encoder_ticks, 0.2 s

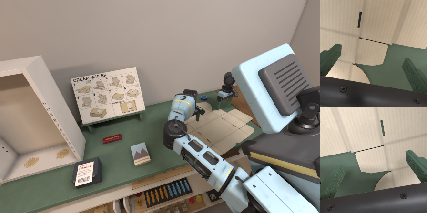R joints 131 32 -99 73 102 -88 37, 619 -213 82, -2 5 -100, -7 100 5, 110. L joints 130 19 -96 74 100 -88 57, 600 94 80, 0 -4 -100, -6 100 -4, 110. Torso joints 341. Base. Camera 8 561 753, 74 -34 -58, -47 -88 -8
3544,2409,923,2881,3208,1050,2463,110,3528,2265,955,2886,3186,1051,2700,110,341,0,0,2048

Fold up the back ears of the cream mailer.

3496,2386,921,2842,3180,1087,2447,110,3481,2247,946,2849,3152,1086,2680,110,342,0,0,2048
